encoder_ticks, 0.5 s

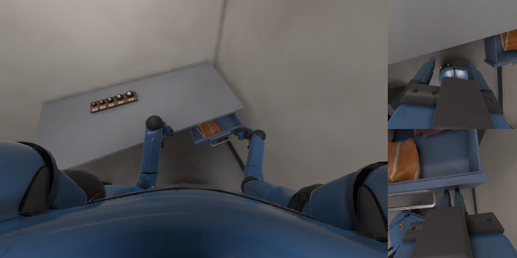R joints 20 8 76 29 -62 -57, 568 -291 733, 51 27 -81, 47 -88 0, 13. L joints -3 -3 120 -1 -102 2, 457 199 872, 26 0 -97, 0 -100 0, 81. Torso joints 677. Base. Camera 96 4 1586, 50 3 -87, 6 -100 0
2276,2138,2910,2384,1346,1395,13,2015,2017,3408,2040,890,2076,81,677,0,0,2048

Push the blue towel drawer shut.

2213,2244,2723,2481,1495,1351,14,2016,2017,3407,2040,890,2076,81,677,0,0,2048
